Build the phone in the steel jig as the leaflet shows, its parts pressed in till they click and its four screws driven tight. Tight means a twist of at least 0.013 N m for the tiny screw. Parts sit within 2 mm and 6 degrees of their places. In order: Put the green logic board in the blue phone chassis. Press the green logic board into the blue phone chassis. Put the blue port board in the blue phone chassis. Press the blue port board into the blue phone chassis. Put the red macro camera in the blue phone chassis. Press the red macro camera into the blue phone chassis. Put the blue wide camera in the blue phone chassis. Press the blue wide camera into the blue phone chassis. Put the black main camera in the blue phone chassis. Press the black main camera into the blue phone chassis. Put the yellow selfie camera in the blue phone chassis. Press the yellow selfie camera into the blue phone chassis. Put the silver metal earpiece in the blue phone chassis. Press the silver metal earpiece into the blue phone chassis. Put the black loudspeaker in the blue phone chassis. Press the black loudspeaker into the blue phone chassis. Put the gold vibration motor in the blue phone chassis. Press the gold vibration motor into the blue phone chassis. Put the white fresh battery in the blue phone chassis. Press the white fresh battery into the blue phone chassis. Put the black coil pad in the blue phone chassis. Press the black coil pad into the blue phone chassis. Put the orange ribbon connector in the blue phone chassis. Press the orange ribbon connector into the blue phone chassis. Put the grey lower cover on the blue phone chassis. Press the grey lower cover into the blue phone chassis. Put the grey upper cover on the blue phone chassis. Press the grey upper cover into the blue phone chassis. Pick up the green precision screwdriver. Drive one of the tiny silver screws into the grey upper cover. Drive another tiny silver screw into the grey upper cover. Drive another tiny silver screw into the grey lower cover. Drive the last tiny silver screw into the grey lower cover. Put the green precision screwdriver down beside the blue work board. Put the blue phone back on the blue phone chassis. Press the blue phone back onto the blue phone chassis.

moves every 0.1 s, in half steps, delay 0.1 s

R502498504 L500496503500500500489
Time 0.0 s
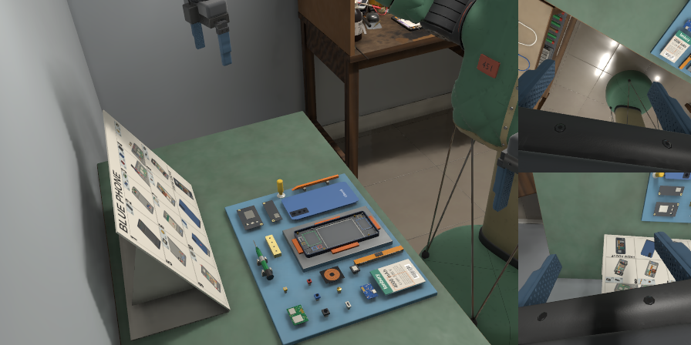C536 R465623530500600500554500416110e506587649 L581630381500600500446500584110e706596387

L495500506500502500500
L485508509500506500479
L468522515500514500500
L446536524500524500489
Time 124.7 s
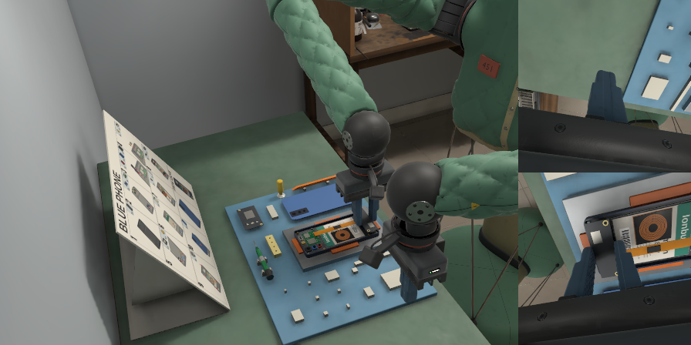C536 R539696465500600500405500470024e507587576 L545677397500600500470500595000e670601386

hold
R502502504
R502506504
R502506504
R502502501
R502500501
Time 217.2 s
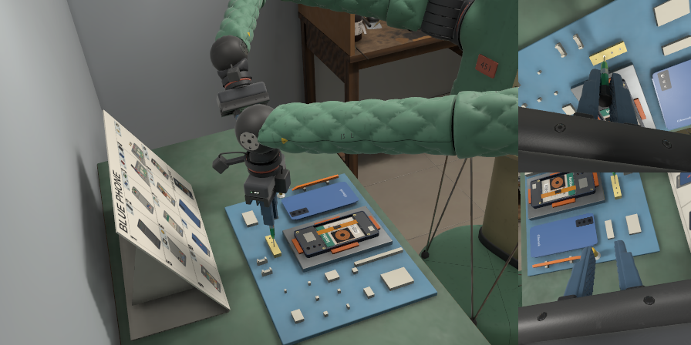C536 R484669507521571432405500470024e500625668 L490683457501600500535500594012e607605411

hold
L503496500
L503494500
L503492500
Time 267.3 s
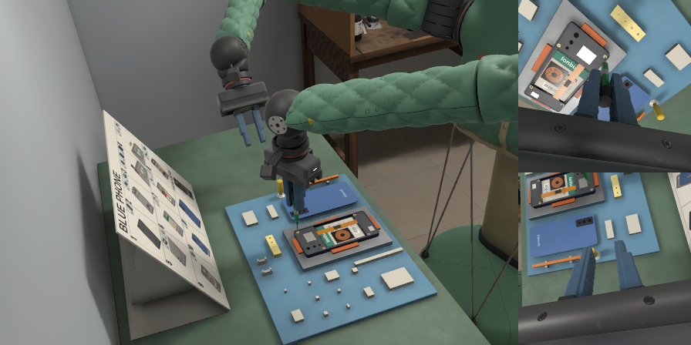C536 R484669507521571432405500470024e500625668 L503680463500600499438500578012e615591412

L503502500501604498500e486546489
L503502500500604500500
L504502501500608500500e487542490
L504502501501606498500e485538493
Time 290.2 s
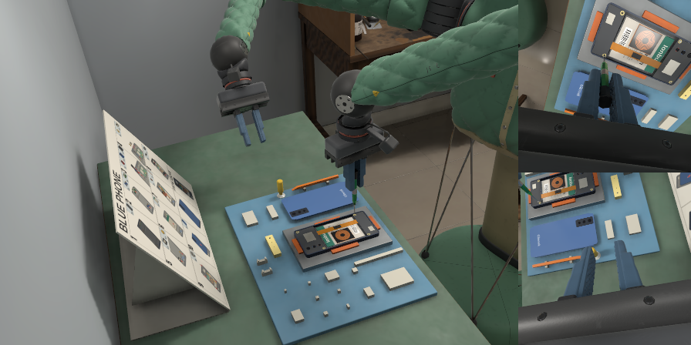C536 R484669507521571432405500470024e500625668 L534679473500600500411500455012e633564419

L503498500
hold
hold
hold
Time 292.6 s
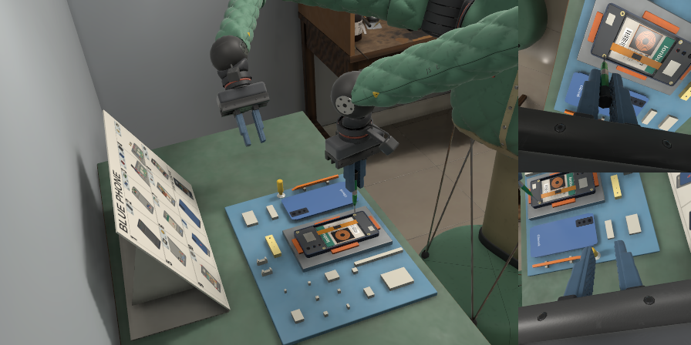C536 R484669507521571432405500470024e500625668 L534679473500600500411500455012e633564419

hold
hold
hold
hold
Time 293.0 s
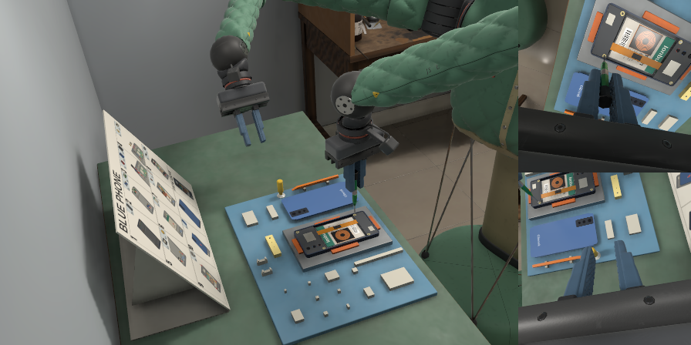C536 R484669507521571432405500470024e500625668 L534679473500600500411500455012e633564419

hold
hold
hold
hold
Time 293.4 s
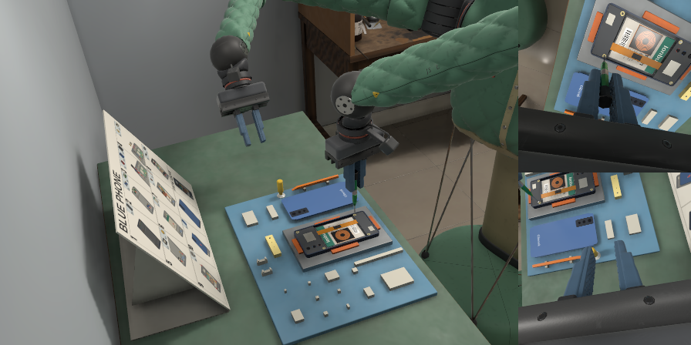C536 R484669507521571432405500470024e500625668 L534679473500600500411500455012e633564419

hold
L503498500
hold
hold
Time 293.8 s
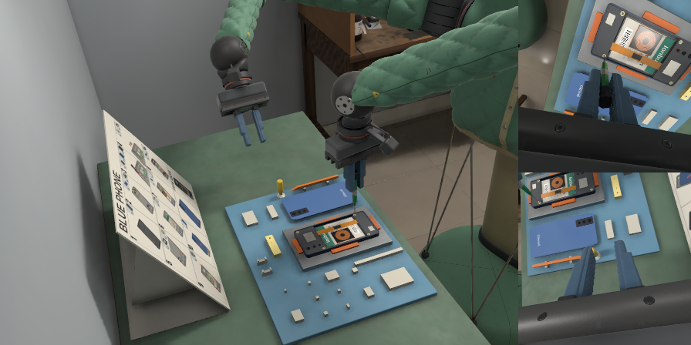C536 R484669507521571432405500470024e500625668 L534679473500600500411500455012e633564419

hold
hold
hold
hold
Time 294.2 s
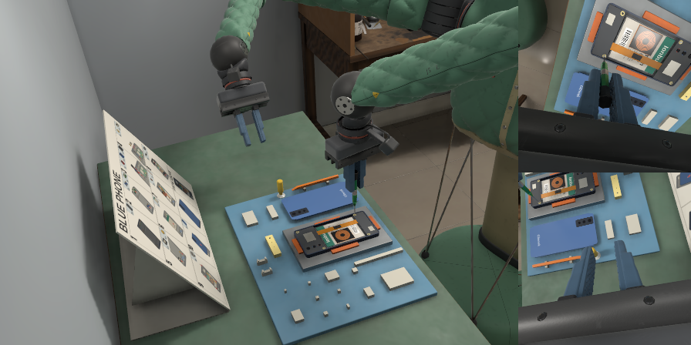C536 R484669507521571432405500470024e500625668 L534679473500600500411500455012e633564419

hold
hold
L503498500
hold
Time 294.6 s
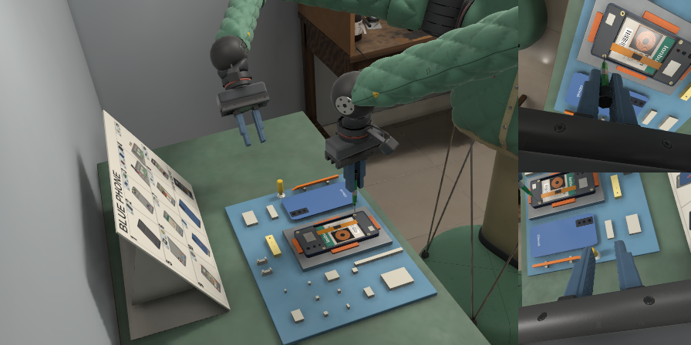C536 R484669507521571432405500470024e500625668 L534679473500600500411500455012e633564419

hold
hold
hold
hold
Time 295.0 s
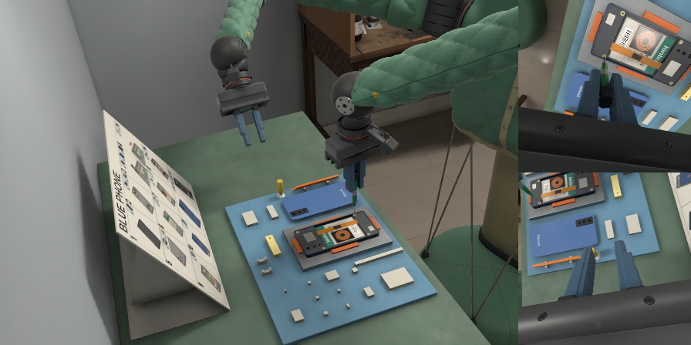C536 R484669507521571432405500470024e500625668 L534679473500600500411500455012e633564419

hold
hold
hold
hold
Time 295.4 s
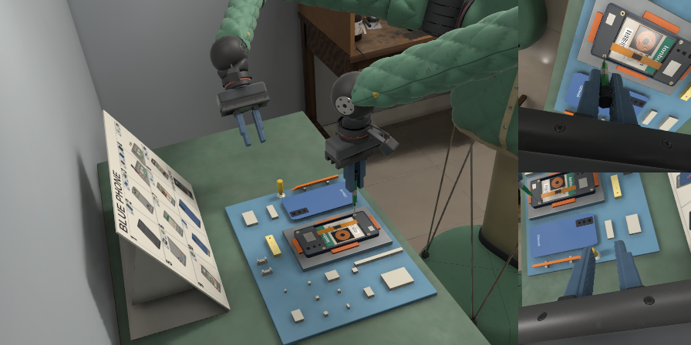C536 R484669507521571432405500470024e500625668 L534679473500600500411500455012e633564419

L503498500
hold
hold
hold
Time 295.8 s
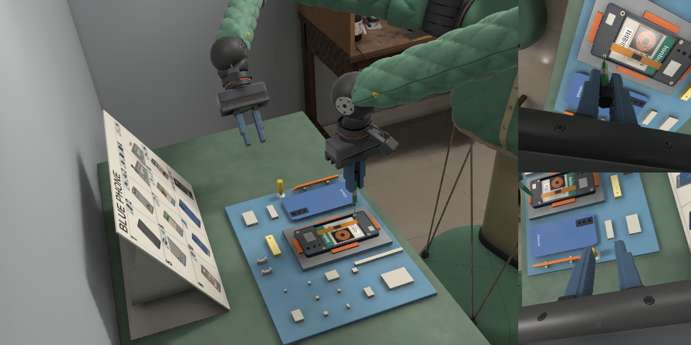C536 R484669507521571432405500470024e500625668 L534679473500600500411500455012e633564419

hold
hold
hold
hold
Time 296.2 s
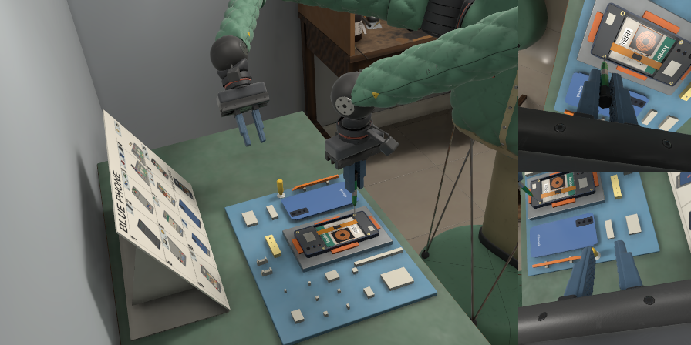C536 R484669507521571432405500470024e500625668 L534679473500600500411500455012e633564419

hold
hold
hold
hold
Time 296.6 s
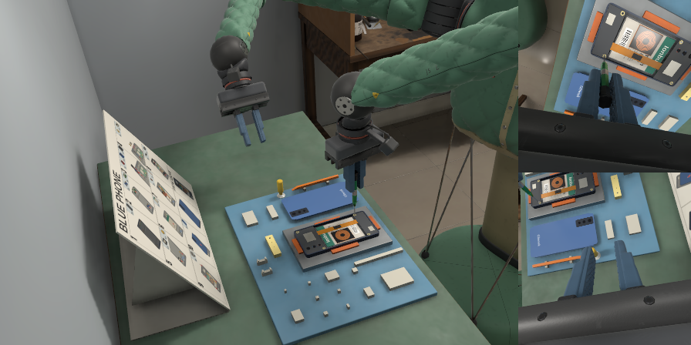C536 R484669507521571432405500470024e500625668 L534679473500600500411500455012e633564419

hold
hold
hold
hold
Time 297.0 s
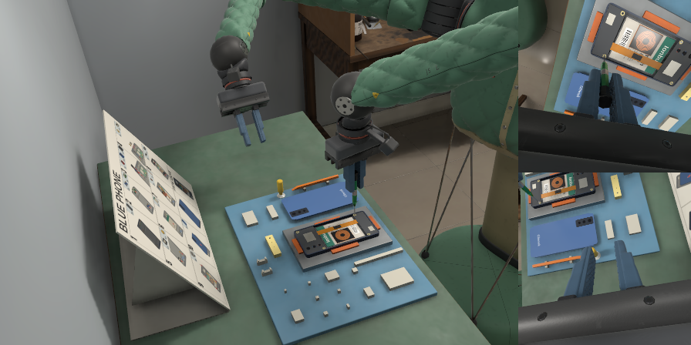C536 R484669507521571432405500470024e500625668 L534679473500600500411500455012e633564419

hold
L504498498
hold
L503498500
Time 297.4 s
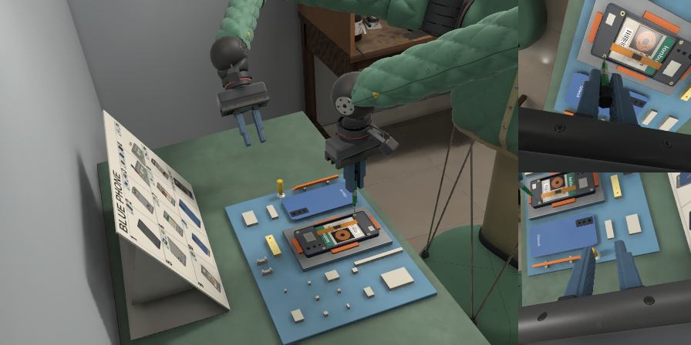C536 R484669507521571432405500470024e500625668 L535680473500600500411500455012e633564419

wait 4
L503498500
hold
hold
L503498500
hold
hold
hold
L504500498
L504502498500502500500
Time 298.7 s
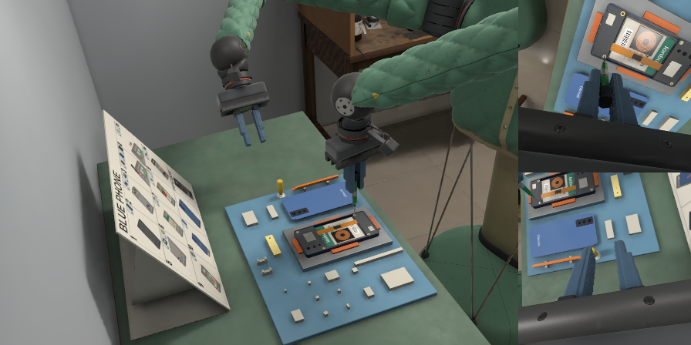C536 R484669507521571432405500470024e500625668 L535680473500600500411500455012e633564419

L504502498500518500500
L503502500500542500500e487530485
L503502500500570500500
L503502500500594500500e488554463
